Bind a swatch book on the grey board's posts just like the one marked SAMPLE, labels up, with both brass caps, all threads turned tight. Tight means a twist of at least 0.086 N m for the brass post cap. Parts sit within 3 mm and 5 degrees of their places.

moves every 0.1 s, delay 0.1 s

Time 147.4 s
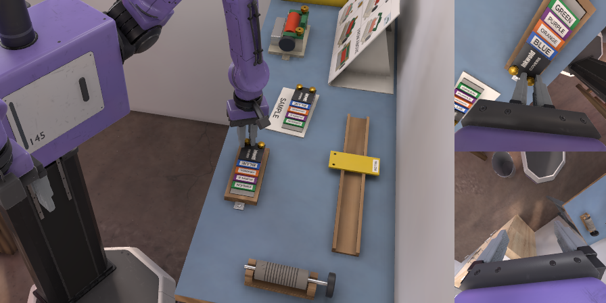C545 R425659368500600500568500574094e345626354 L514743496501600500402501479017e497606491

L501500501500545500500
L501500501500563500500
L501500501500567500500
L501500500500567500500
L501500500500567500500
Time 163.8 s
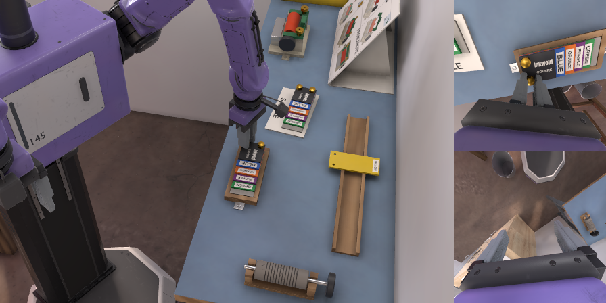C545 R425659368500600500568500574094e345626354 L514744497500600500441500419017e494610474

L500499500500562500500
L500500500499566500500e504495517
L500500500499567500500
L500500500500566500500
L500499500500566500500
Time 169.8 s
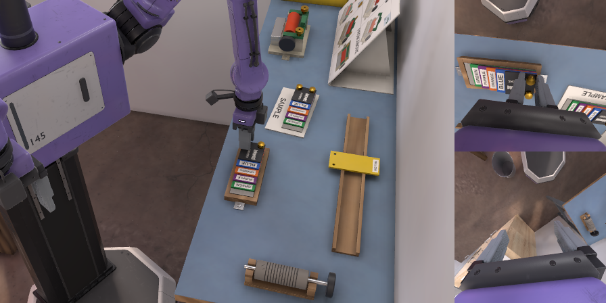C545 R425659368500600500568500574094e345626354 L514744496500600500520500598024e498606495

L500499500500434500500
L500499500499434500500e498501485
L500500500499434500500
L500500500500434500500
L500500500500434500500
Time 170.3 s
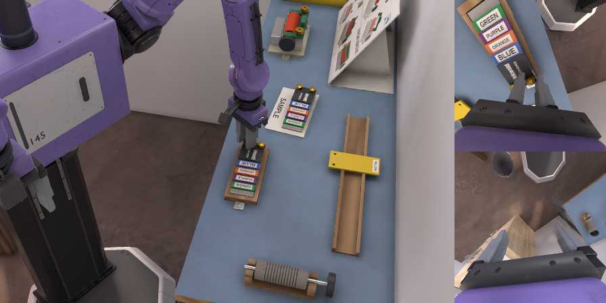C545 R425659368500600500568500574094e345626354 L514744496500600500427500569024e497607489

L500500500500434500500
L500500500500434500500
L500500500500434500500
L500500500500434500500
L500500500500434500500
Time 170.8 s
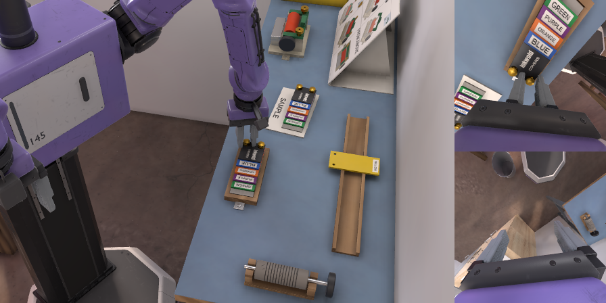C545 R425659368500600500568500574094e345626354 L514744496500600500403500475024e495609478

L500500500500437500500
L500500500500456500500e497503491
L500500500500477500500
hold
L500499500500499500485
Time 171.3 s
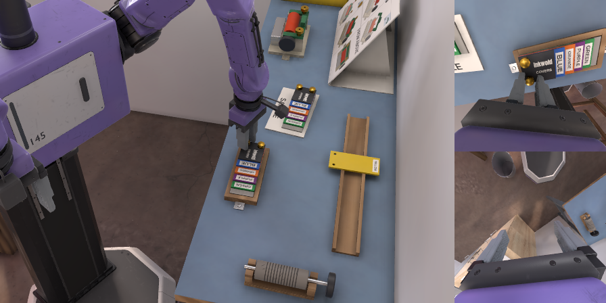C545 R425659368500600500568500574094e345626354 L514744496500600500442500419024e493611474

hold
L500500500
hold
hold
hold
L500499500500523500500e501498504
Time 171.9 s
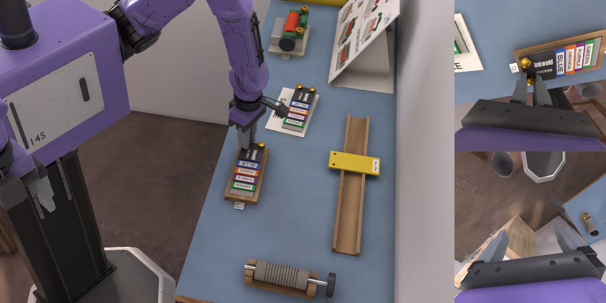C545 R425659368500600500568500574094e345626354 L514744496500600500442500419017e493611474

L500499500499547500500e502497509
L500499500499564500500
L500500500499568500500
L500499500500569499500
L500500500500569499500e505494522
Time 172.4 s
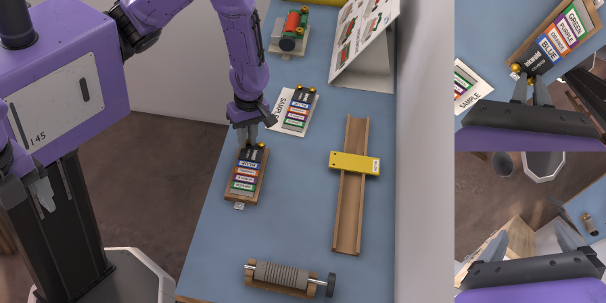C545 R425659368500600500568500574094e345626354 L514744496500600500405500470017e494609478

L500499500500569500500
L500500500500568500500
L500499500500569500500
L500500500499568500500
L500500500499569500500
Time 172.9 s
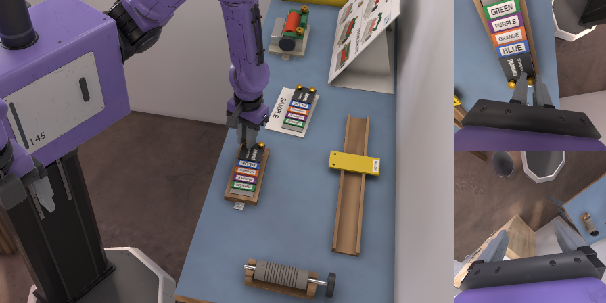C545 R425659368500600500568500574094e345626354 L514744497500600500426500567017e496607487

L500500500500568500500
L500499500500568499500
L500499500500568499500
L500500500499568500500
L500500500500569500500
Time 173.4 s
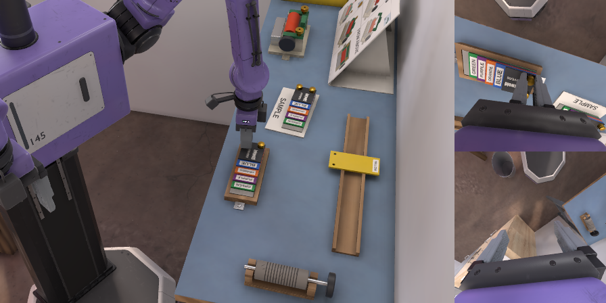C545 R425659368500600500568500574094e345626354 L514744497500600500521500598017e498606494

L500499500500568500500
L500500500500568500500
L500500500500568500500
L500500500500568499500
L500500500500568499500
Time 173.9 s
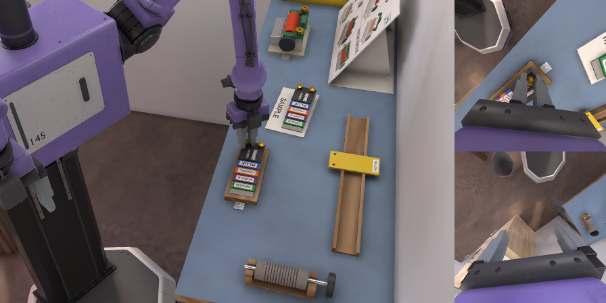C545 R425659368500600500568500574094e345626354 L514744497500600500595500531017e498606499

L500499500500568500500
L500499500500569500500
L500500500500569500500
L500500500499568500500e501501511
L500500500499565499500
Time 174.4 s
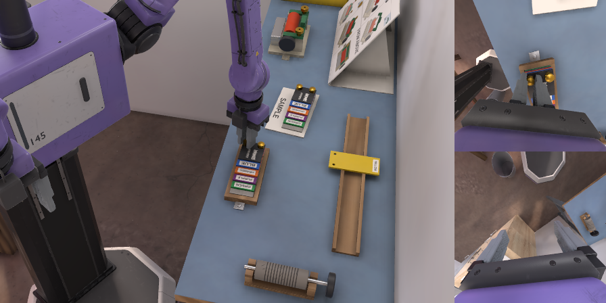C545 R425659368500600500568500574094e345626354 L514744497500600500574500433017e499607503

L500499500500551500500
L500499500500535499500
L500500500500523500500
L500500500499519500500
L500499500500518500500
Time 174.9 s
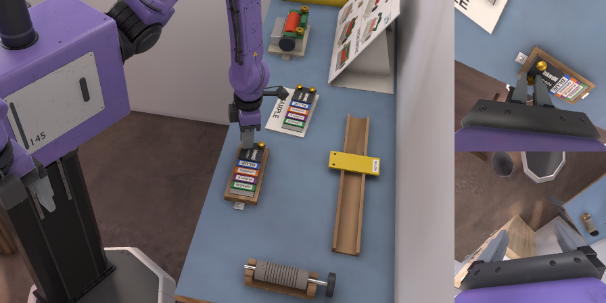C545 R425659368500600500568500574094e345626354 L514744497500600500511500401017e499607506

L500499500500518500500
L500499500500518500500
L500499500500518500500
L500500500499518500500
L500500500499518500500
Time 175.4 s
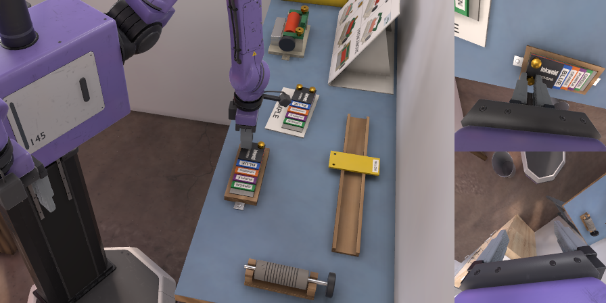C545 R425659368500600500568500574094e345626354 L514744497500600500483500401017e499607509

L500500500500518500500
L500499500500518500500
L500499500500519500500
L500499500500518500500
L500500500499514499500
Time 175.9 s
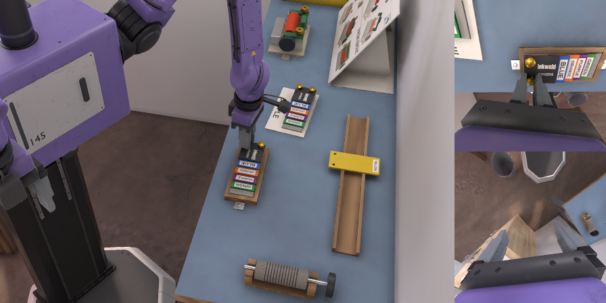C545 R425659368500600500568500574094e345626354 L514744497500600500457500410017e499608513

L500500500499510499500
L500500500500508500500
L500499500500507500500
L500499500500507500500e500502508
L500500500500498500500
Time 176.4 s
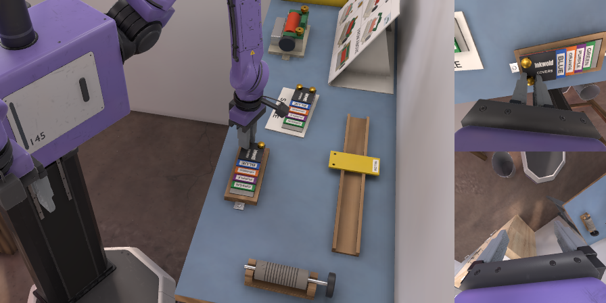C545 R425659368500600500568500574094e345626354 L514744497500600500443500418017e499608515

hold
hold
hold
hold
L500500500500509500500
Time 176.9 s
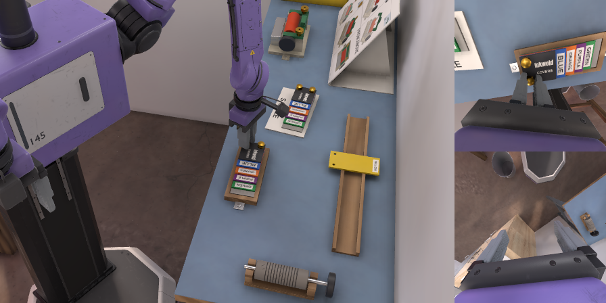C545 R425659368500600500568500574094e345626354 L514744497500600500444500417017e500608515

L500500500500517500500
L500500500500517500500
hold
hold
hold
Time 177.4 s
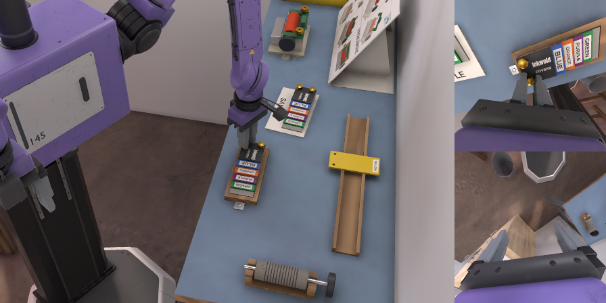C545 R425659368500600500568500574094e345626354 L514744497500600500432500427017e500609518

L500500500500501500510
L500500500500501500507
hold
hold
L500499500
L500494500
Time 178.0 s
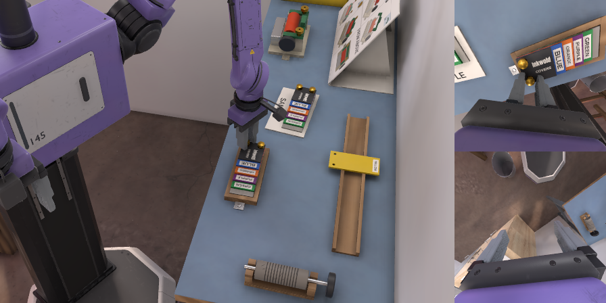C545 R425659368500600500568500574094e345626354 L514744497500600500431500428024e500609518

L501488500500499500500
L504482500500496500500
L508480500500492500500
L516481499500488500500e486493512
L522481498500485500526e489493502
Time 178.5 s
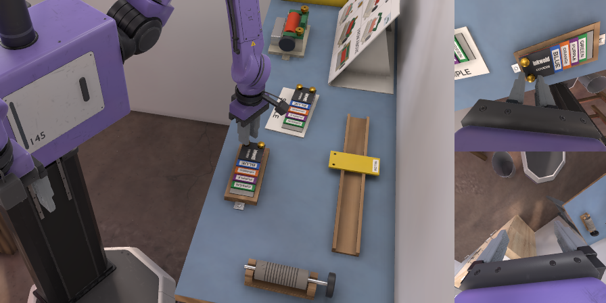C545 R425659368500600500568500574094e345626354 L515739496500600500434500425024e495607524

L523478497500482500500e488488490
L521474497500481500500e484482480
L519471497500481500500e481480474
L518471498500482500500e482483474
L515476498500485500500e486487480
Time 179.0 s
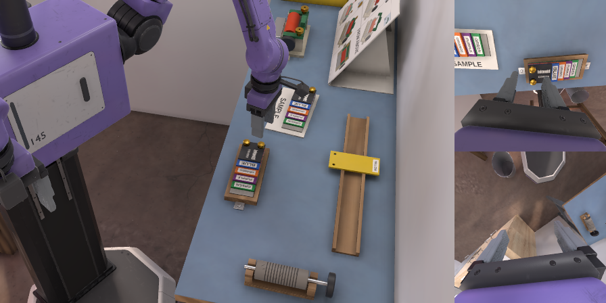C545 R425659368500600500568500574094e345626354 L524729496500600500456500410050e489601519

L511483499500489500500e490492487
L507491500e495496493
Le498499497
hold
hold
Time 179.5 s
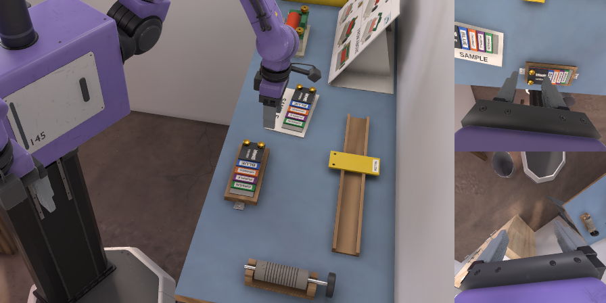C545 R425659368500600500568500574094e345626354 L529721495500600500470500405050e484597513

hold
hold
hold
hold
hold
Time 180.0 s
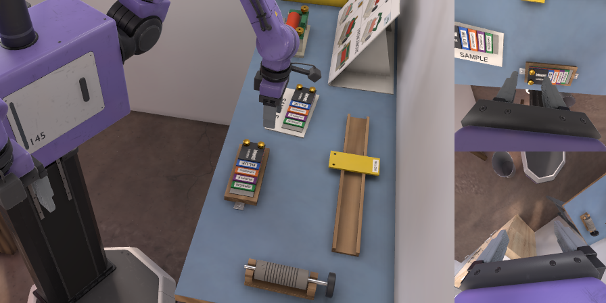C545 R425659368500600500568500574094e345626354 L529721495500600500469500405050e484598513

hold
hold
hold
hold
hold
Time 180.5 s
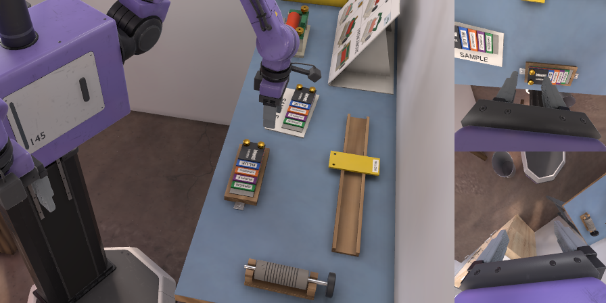C545 R425659368500600500568500574094e345626354 L529721495500600500469500405050e484598513

done
